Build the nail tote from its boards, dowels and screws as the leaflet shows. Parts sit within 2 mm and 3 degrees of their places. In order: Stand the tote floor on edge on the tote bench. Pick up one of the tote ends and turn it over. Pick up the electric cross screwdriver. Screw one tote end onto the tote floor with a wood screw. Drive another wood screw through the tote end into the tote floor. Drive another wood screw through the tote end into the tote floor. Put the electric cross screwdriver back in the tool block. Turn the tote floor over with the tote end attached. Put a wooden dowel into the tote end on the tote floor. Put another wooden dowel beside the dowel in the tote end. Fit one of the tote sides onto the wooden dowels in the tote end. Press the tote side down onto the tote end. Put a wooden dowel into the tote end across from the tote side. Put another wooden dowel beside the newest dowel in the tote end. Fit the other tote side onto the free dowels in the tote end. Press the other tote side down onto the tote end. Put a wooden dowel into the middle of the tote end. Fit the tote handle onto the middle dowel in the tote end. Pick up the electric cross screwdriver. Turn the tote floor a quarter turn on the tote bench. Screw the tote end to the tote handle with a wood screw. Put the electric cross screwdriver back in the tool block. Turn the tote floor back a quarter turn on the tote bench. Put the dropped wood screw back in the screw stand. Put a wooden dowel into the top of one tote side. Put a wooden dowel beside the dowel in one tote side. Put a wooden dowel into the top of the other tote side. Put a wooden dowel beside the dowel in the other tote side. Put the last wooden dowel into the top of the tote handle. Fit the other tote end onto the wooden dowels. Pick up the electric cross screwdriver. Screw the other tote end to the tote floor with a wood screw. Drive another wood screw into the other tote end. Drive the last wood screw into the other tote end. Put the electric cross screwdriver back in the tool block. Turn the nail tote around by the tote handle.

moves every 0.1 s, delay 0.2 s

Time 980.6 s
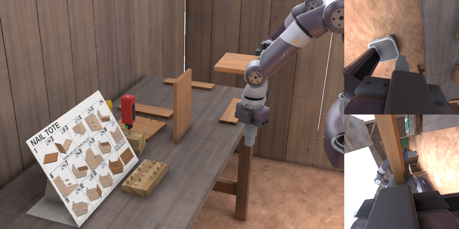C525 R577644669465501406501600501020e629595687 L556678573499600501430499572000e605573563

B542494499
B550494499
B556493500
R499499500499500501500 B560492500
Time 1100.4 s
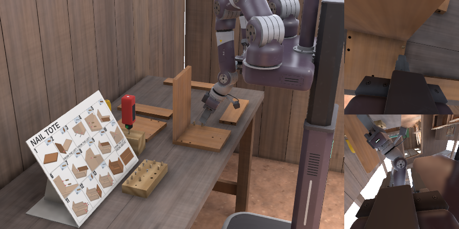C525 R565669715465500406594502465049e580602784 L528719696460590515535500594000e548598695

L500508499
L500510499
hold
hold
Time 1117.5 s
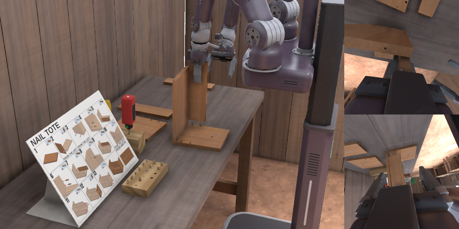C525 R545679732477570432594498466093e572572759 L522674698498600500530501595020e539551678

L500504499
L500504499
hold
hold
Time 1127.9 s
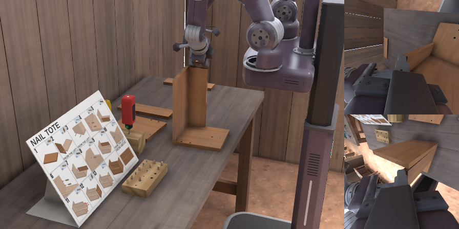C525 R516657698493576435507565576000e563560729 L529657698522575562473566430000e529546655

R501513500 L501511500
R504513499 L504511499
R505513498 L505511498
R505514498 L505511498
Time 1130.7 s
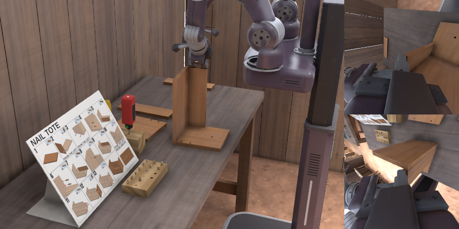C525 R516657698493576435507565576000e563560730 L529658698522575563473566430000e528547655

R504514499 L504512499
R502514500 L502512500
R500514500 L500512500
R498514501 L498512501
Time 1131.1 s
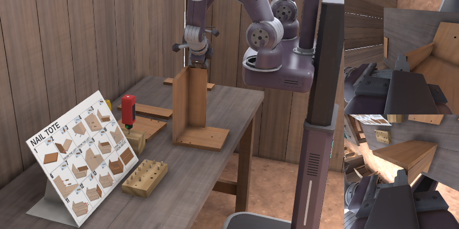C525 R516657698493576435507565576000e563560730 L529658698522575563473566430000e528547655

R497514501 L498512501
L498512501
hold
hold
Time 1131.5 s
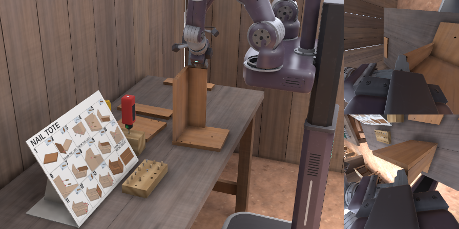C525 R516658698493576435507565575000e562561730 L529658698522575562473566430000e528547655

hold
hold
hold
R498515501
hold
R498514501
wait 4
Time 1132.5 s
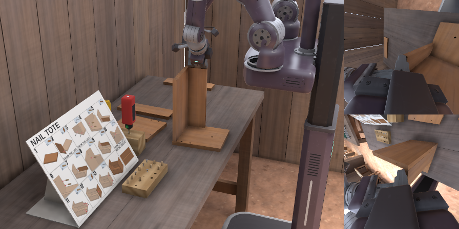C525 R516658698493576435507565575000e562561730 L529658698522575562474566430000e528547655

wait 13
R499512500 L499510500
R499509500 L499506500
R500505500 L500497499
R500500501 L498487498
R501494501 L490480494
R502489502 L481481489
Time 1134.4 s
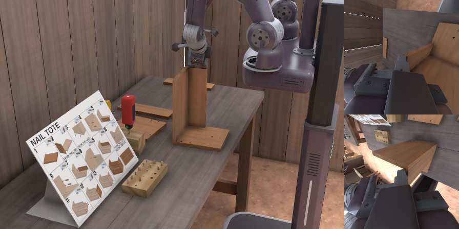C525 R516657698494576436508564576000e563560729 L528656697522576561473565429000e531544654

R504489504 L469490486
R503493507 L458498484
R502497508 L454503486
R501498509 L456504489
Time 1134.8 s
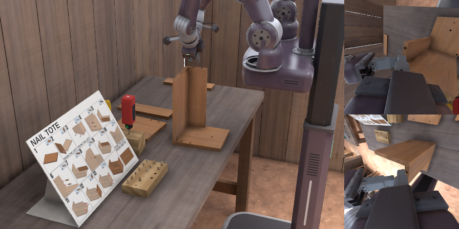C525 R516653700493577437508564577000e565557730 L516650692522576561473565429000e529543648

R502499508 L467504493
R503499506 L481503496
R503500503 L492501499
hold
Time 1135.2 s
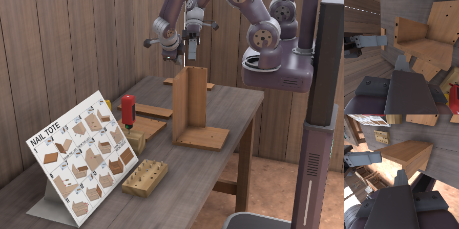C525 R516653704494577437508564577000e566557731 L501652688523576561473565429000e522547645

hold
hold
hold
hold
R501501500
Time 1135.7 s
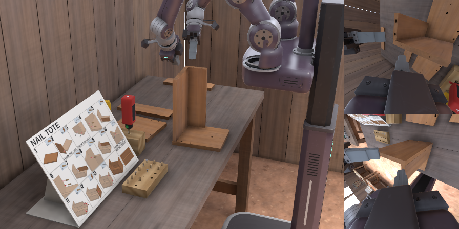C525 R516653704494577437508564577000e566557731 L501652689522576561473565429000e521547645

L502501500
hold
L501500500
hold
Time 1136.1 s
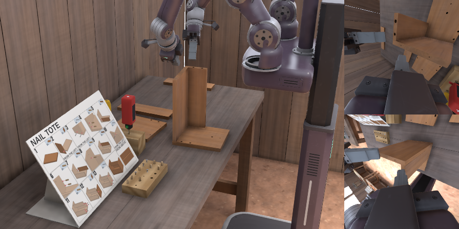C525 R516653704494577437508564577000e566557731 L501652689522576561473565429000e521547645

B500501500
B499508500
B496521500
B493537499
B491549499
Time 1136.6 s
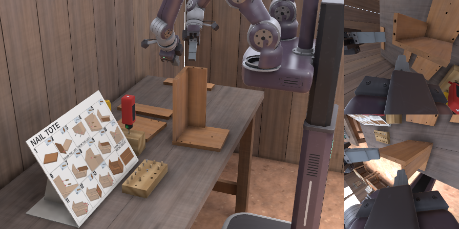C525 R516653702494577436508564576000e565557728 L500652687522577560473564428000e521547642

B491557499
B490559499
B490556499
B491548499
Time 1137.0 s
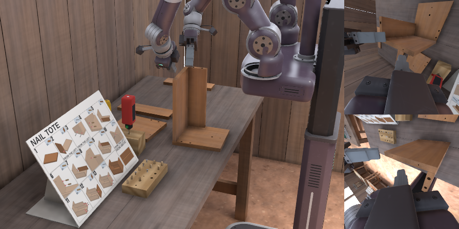C525 R511653677494577437508563577000e561557705 L496652662522576561473565429000e516547620

B494537499
B496522500
hold
hold
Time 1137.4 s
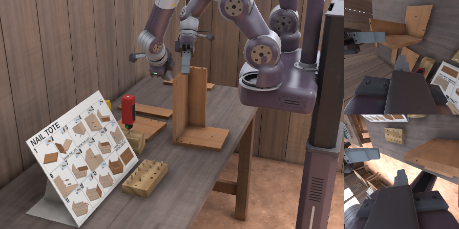C525 R508653661493577437508563577000e558557690 L493652646522576561473565429000e513547604

hold
hold
hold
hold
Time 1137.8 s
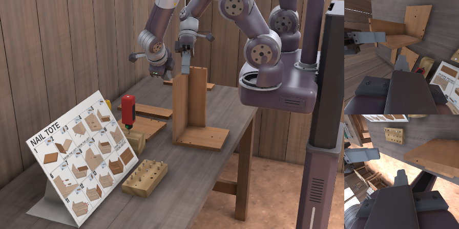C525 R509653663493577437508564577000e558557689 L493652648522577560473564429000e513547604

hold
hold
hold
R502504496502501501500
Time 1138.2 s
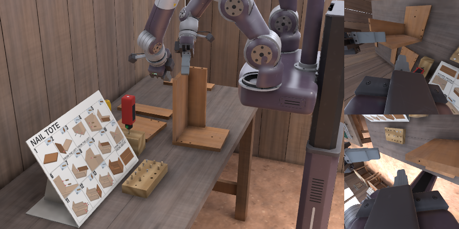C525 R508653662493577437508563577000e558557689 L493652647522576561473565429000e513547604

R503511489505503502510
R504522478509505503508
R503531470513507504500
R499537464516508505505
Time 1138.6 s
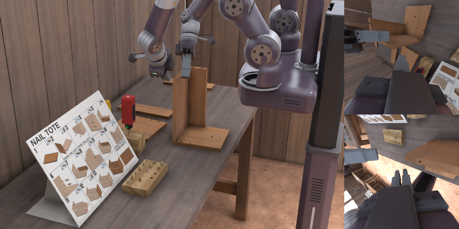C525 R509658658489581442509558581006e559557686 L493652647522576561473565429000e513547604

R495539462516509505510
R490539461516509505500
R486538461516509506504
R482536461516509506500
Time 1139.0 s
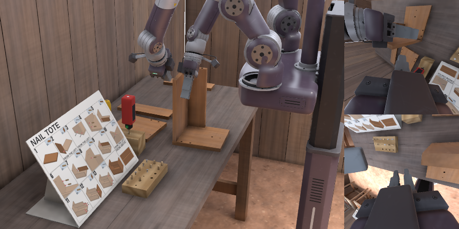C525 R507675642478591464516539590016e557564671 L493652647522576561473565429000e513547604

R479535461515508506500
R477533462513508505500
R476532463512507505500e469528443 Le501500500
R475532464513507506500e480537449 Le501501500
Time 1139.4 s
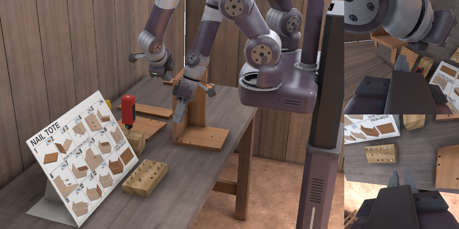C525 R499690626469594488525520595020e543573649 L493652647522576561473565429000e513547604

R475532464513507506503e491548455 Le501501500
R478533466511506504500
R482533471509505503500
R488526481505503503500
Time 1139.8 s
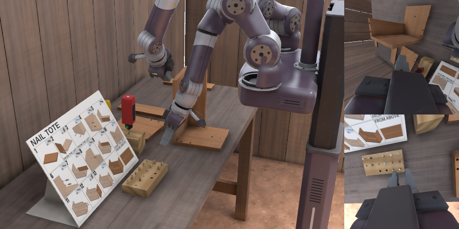C525 R489704612463592509533504594023e538591630 L493652646522576561473565429000e514547604

R493519489503501502500
R497509495
R500503499
R500499500499500501500
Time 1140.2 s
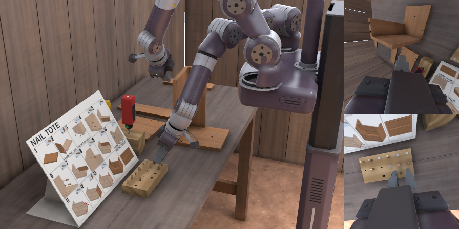C525 R486713607461591516536499593023e539605626 L493652647522576561473565429000e514548604

hold
hold
R500502499
R500505498
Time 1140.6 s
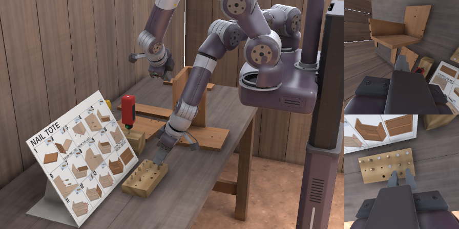C525 R485713606461591515536500593023e539605626 L493652647522576561473565429000e514548604

R500509498
R500510499
R500509500
R500506500
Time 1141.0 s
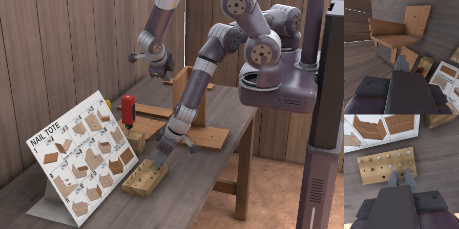C525 R485717606461591515536500593023e540609626 L493652647522576561473565429000e514548604

R501504501
hold
hold
hold
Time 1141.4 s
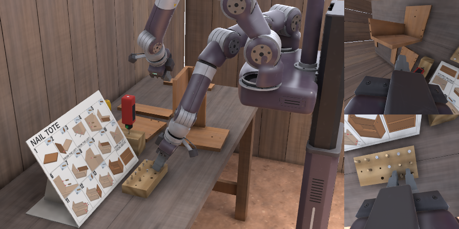C525 R485719605461591515536500593023e540612626 L493652647522576561473565429000e514548604

hold
hold
R502498501
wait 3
R501498500500500500477
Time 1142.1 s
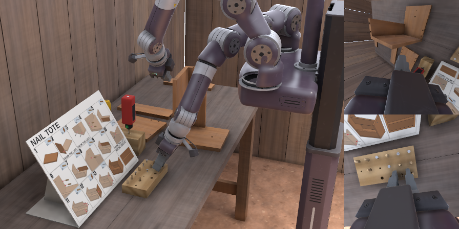C525 R485718606461591515536500593023e540611626 L493652647522576561473565429000e514548604

hold
hold
hold
hold
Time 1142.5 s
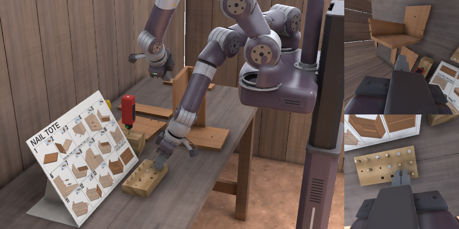C525 R485718605461591515536500593006e540611626 L493652647522576561473565429000e514548604

hold
R501496501
R502492501
R503484503
R504478507
R508476519500499500500
